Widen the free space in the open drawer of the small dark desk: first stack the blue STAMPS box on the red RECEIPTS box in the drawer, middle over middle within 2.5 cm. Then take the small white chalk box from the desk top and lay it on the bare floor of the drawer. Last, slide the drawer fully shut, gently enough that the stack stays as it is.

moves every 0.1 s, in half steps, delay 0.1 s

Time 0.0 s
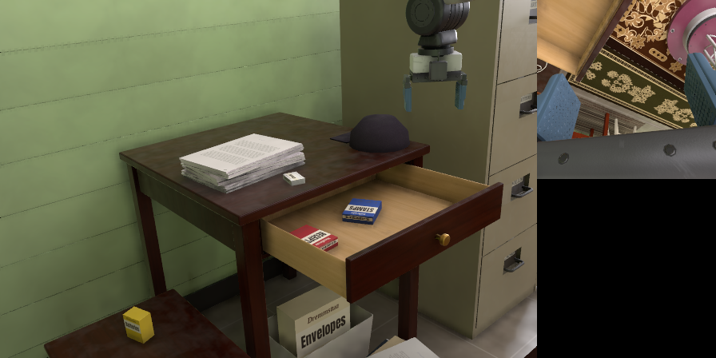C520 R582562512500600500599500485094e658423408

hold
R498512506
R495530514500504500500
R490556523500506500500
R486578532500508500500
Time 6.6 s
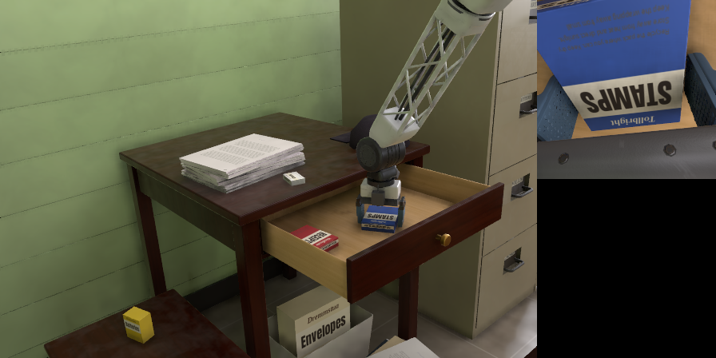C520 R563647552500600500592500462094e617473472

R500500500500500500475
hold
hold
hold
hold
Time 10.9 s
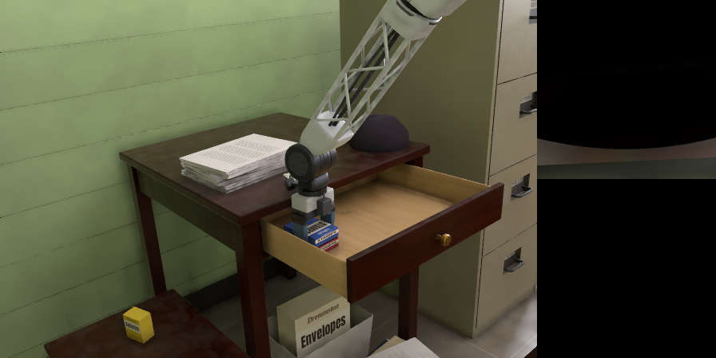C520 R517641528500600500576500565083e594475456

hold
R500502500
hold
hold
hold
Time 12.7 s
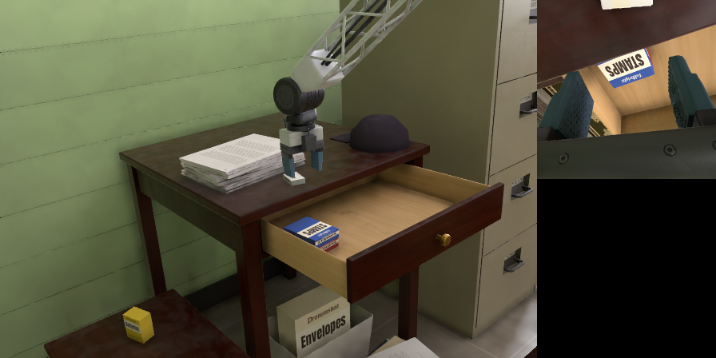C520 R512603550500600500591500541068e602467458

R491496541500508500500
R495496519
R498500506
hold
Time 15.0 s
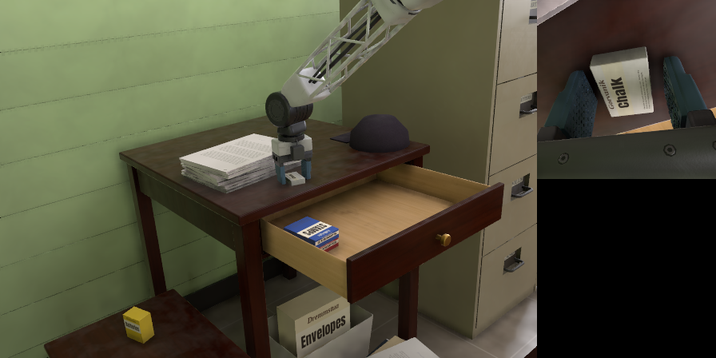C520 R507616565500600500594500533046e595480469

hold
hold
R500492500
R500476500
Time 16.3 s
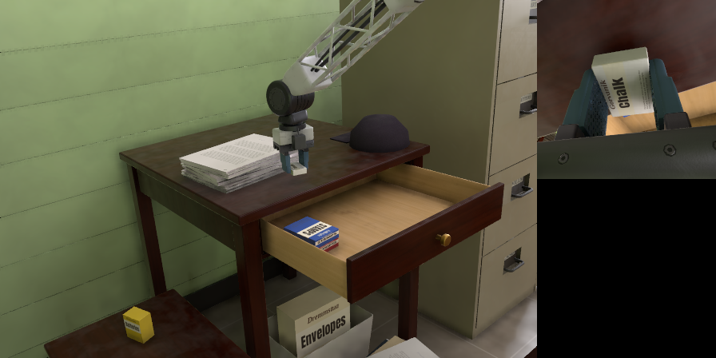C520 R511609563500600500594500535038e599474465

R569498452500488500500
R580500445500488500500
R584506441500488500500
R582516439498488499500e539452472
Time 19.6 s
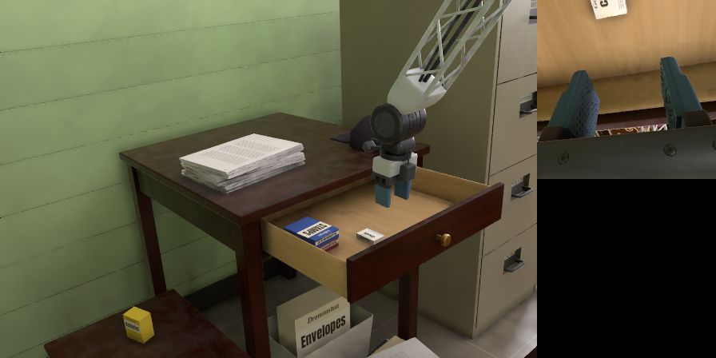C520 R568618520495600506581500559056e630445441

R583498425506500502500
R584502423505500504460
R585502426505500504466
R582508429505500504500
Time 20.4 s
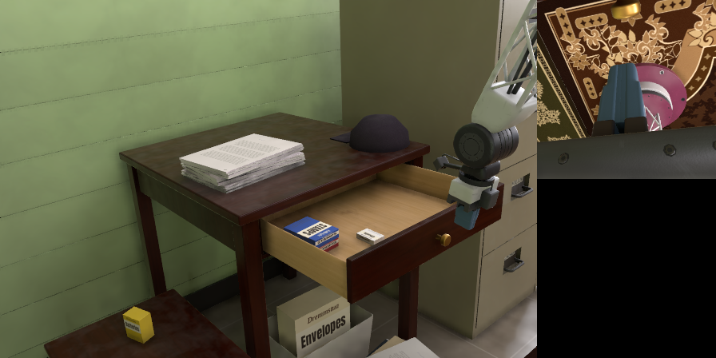C520 R597628495489598515581500559000e644440429

R501568508503500502500
R500548507
R498522506
hold
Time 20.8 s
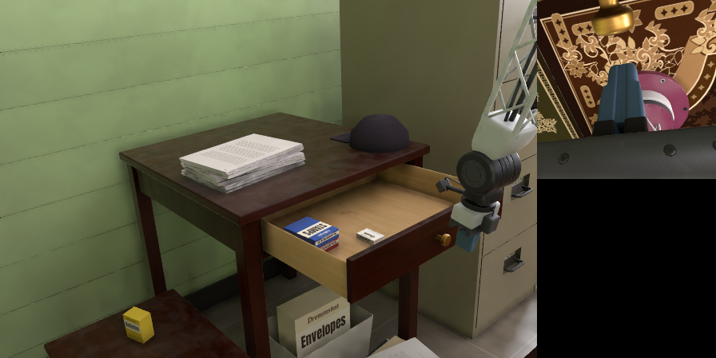C520 R597639497488598516581500559000e639447437

hold
hold
R491500511
R483500522502500501500
R479500527
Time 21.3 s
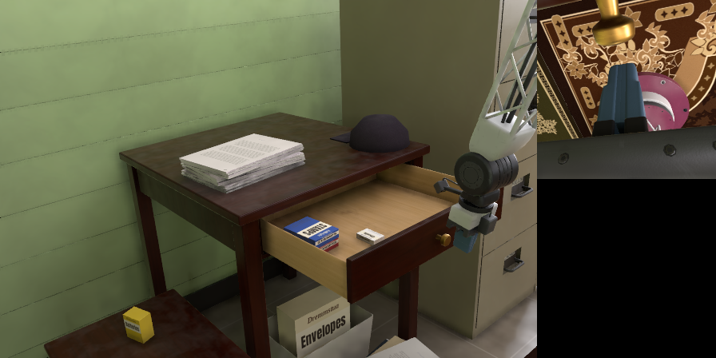C520 R595639499488598517581500559000e638447438

R477500530
R471500541503500502500
R463502552505500504500
R455500561506500505500
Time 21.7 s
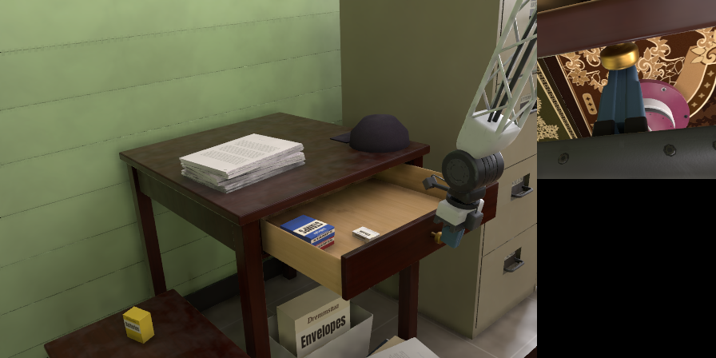C520 R589639507486597518581500559000e635450442

R452500566508500503500
R450500568508500503500
R450500568508500506500
R452502566508500506500
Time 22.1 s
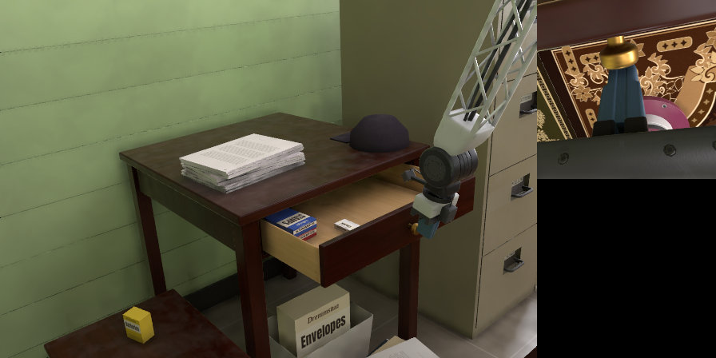C520 R579639521483596523581500559000e631454448

R452502566508500506500
R452502566506500505500
R450500568506500505500
R450500568506500505500
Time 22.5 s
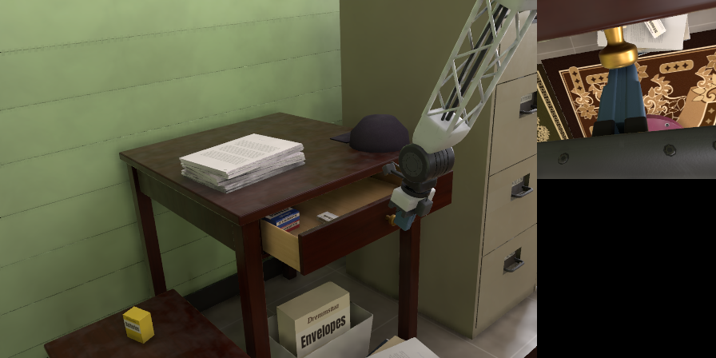C520 R569640535480594528581500559000e626459454

R450500568508500506500
R452500566508500506500
R453500565508500506500
R454500563506500505500
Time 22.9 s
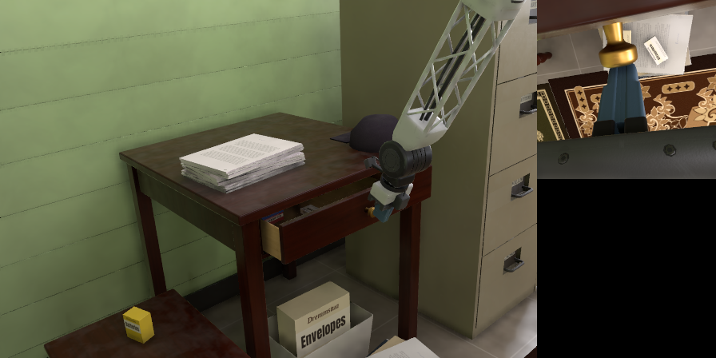C520 R559640549476592532581500559000e622465461

R458502558506500505500
R467500546
R480500530
R483500522502500501500
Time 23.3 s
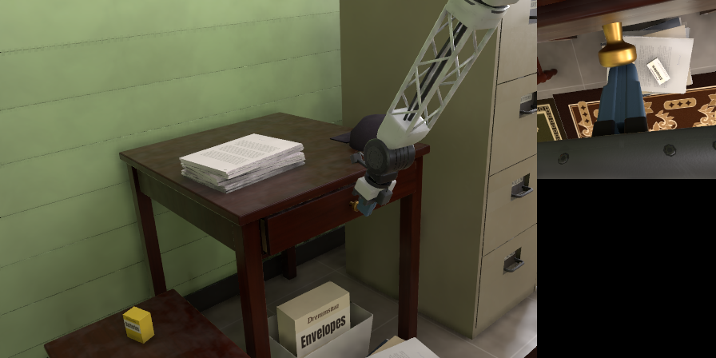C520 R552640559474590535581500559000e618470465

R485500519
R487500517
R489500514
R493500510
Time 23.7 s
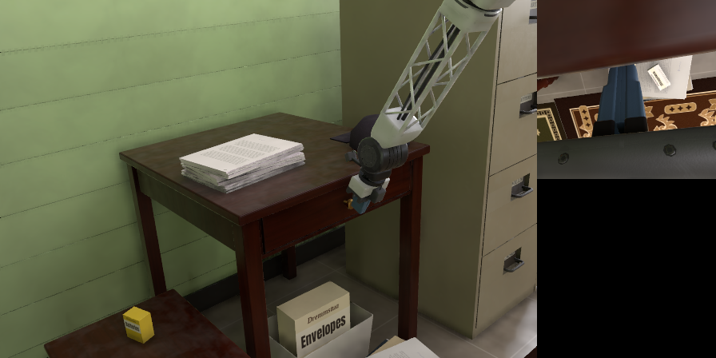C520 R549640562474590535581500559000e617471467

hold
hold
R507498490500500500500
R521496473498500499540
R537488448495500496540
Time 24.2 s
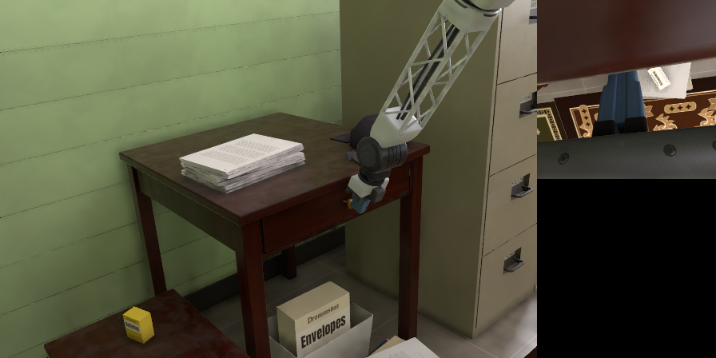C520 R550639561475590534581500559000e618470465

R547474435494500495540
R553466427492500494540
R552464429492500494540
R541470443494500495540
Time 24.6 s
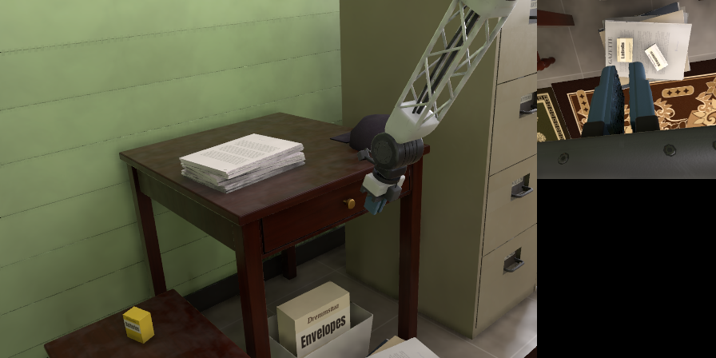C520 R560634547478593530581500559024e625460456

R528478464495500496540
R515490481497500498540
R505498494498500499534
R500500500
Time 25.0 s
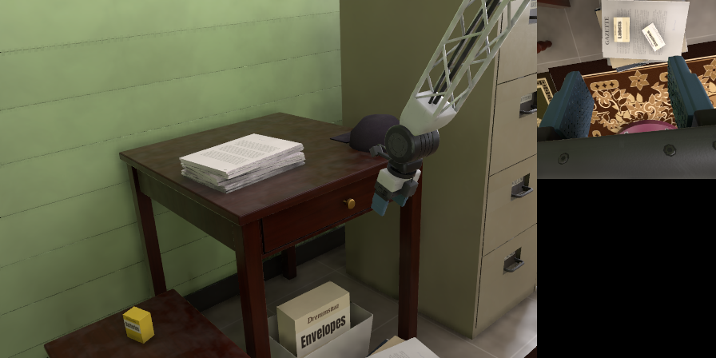C520 R565630541480594528581500559081e628456452

hold
hold
hold
hold
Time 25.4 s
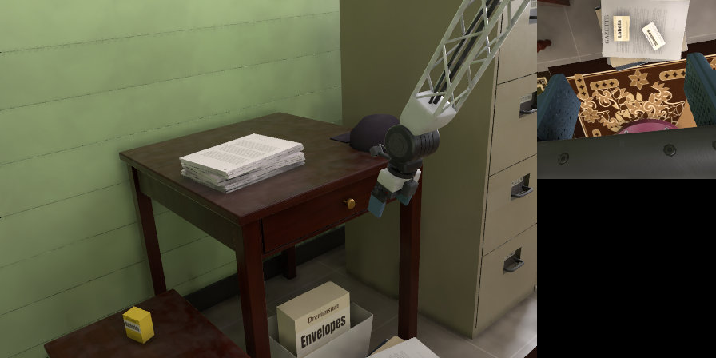C520 R565630541480594528581500559094e628456452

hold
hold
hold
hold
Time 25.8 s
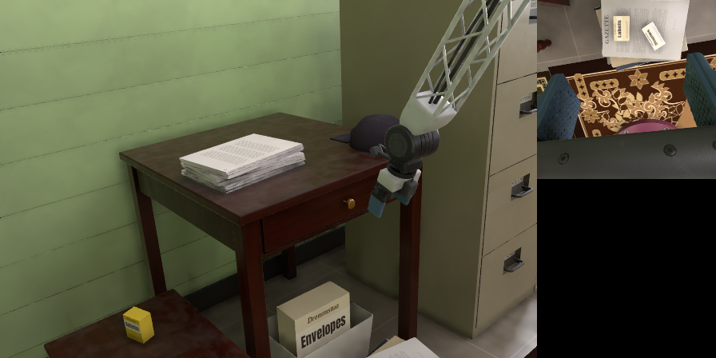C520 R565630541480594528581500559094e628456452

hold
hold
hold
hold
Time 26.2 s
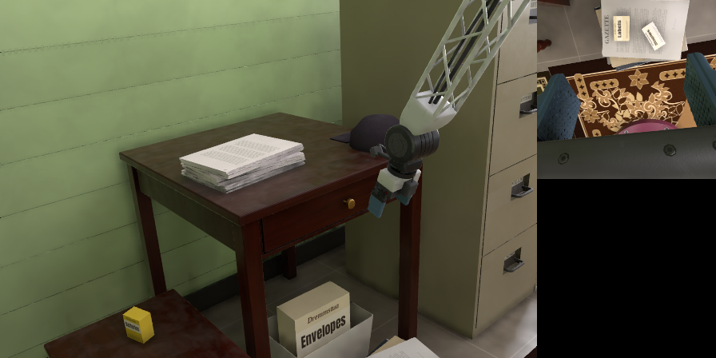C520 R565630541480594528581500559094e628456452

done
